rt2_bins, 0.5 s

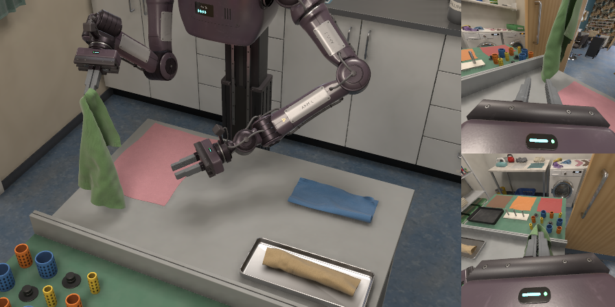R 595 -142 1231, 84 22 -50, 26 -97 0, 2. L 534 66 988, 69 -69 -21, -70 -71 0, 30. Base. Camera 1640 754 2069, -71 -33 -62, -42 91 -1

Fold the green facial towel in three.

0 128 128 128 128 128 128 255 128 128 128 128 128 128 186 128 128 128
